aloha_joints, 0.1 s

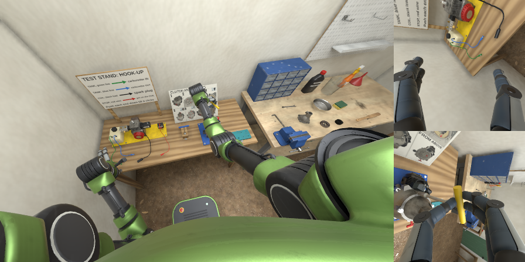R joints -9 36 65 -15 -97 73, 722 -263 1138, 32 -75 -58, 23 -53 82, 7, tips 0 -12 144, 12 12 146, -12 13 146. L joints 26 -15 135 0 -109 0, 424 385 1148, 69 33 -65, -58 -28 -76, 126, tips 0 75 145, 12 -74 147, -12 -74 147. Torso joints 842. Base. Head -12 58. Camera 101 -14 1834, 52 -11 -85, -21 -98 0
[0.448, -0.268, 2.348, 0.002, -1.908, -0.001, 1.00, 0.000, 0.075, 0.145, 0.012, -0.074, 0.147, -0.012, -0.074, 0.147, -0.150, 0.621, 1.131, -0.254, -1.687, 1.280, 0.06, 0.000, -0.012, 0.144, 0.012, 0.012, 0.146, -0.012, 0.013, 0.146, 0.842, 0.000, 0.000, 0.000, -0.208, 1.014]

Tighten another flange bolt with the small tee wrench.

[0.447, -0.267, 2.348, 0.001, -1.909, 0.000, 1.00, 0.000, 0.075, 0.145, 0.012, -0.074, 0.147, -0.012, -0.074, 0.147, -0.151, 0.645, 1.088, -0.256, -1.681, 1.333, 0.00, 0.000, 0.012, 0.131, 0.012, -0.010, 0.136, -0.012, -0.010, 0.136, 0.842, 0.000, 0.000, 0.000, -0.208, 1.014]
